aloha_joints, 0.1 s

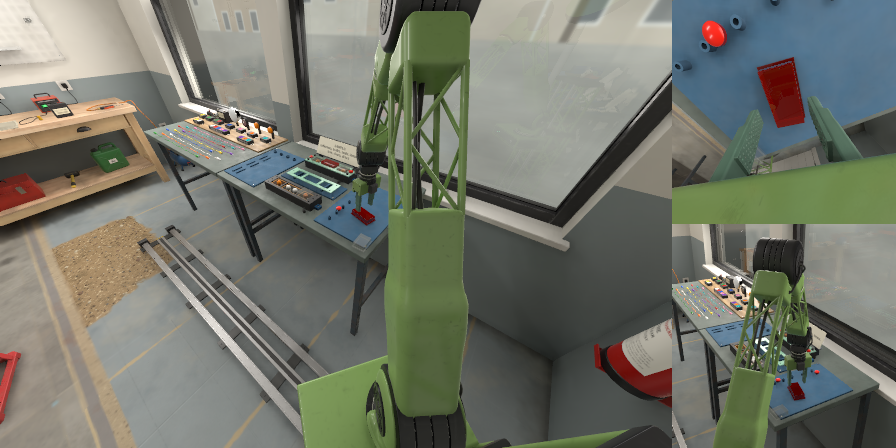R joints 13 31 117 0 32 -36, 717 -153 889, 0 0 -100, 38 -93 0, 60. Torso joints 546. Base. Head -16 42. Camera 20 172 1474, 71 -20 -67, -28 -96 0
[0.231, 0.534, 2.050, 0.006, 0.557, -0.623, 0.57, 0.546, 0.000, 0.000, 0.000, -0.279, 0.735]

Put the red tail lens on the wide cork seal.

[0.229, 0.544, 2.053, 0.004, 0.546, -0.620, 0.57, 0.546, 0.000, 0.000, 0.000, -0.280, 0.735]
